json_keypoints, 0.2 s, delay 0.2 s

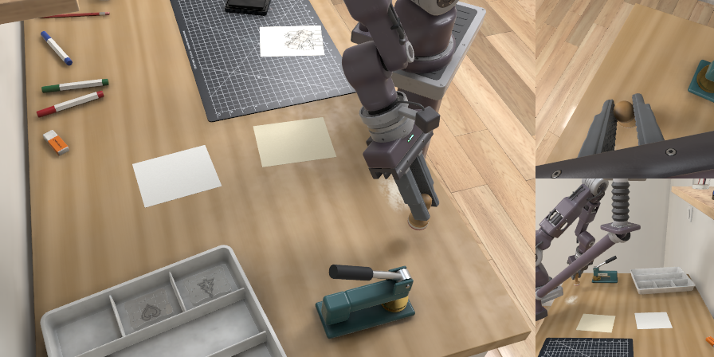R 365 123 82, 6 52 -85, 99 -12 0, 22. Camera 981 193 824, -56 -32 -76, -49 87 -1
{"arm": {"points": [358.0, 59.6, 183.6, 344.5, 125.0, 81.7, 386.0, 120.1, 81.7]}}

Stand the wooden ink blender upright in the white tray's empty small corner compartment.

{"arm": {"points": [410.6, 3.0, 210.3, 429.0, 65.3, 108.9, 447.6, 56.4, 108.9]}}
